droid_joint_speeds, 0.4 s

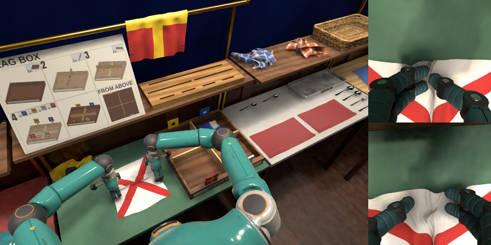R joints 88 42 -78 82 83 -78 -120, 526 -110 798, -1 1 -100, -100 1 1, 40, tips 0 -29 146, 12 28 147, -12 28 147. L joints 92 41 -84 84 84 -74 -118, 522 92 798, 2 -1 -100, 100 -1 2, 0, tips 0 7 146, 12 -8 147, -12 -8 147. Torso joints 451. Base. Camera -80 83 1795, 61 -35 -71, -48 -88 2

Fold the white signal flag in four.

[-0.01, -0.01, 0.00, -0.02, -0.01, 0.01, -0.01, 0.68, 0.000, 0.000, 0.000, 0.000, 0.000, 0.000, 0.000, 0.000, 0.000, 0.00, 0.00, 0.00, 0.00, 0.00, 0.00, 0.00, 1.00, 0.000, 0.000, 0.000, 0.000, 0.000, 0.000, 0.000, 0.000, 0.000, -0.001, 0.000, 0.000, 0.000]
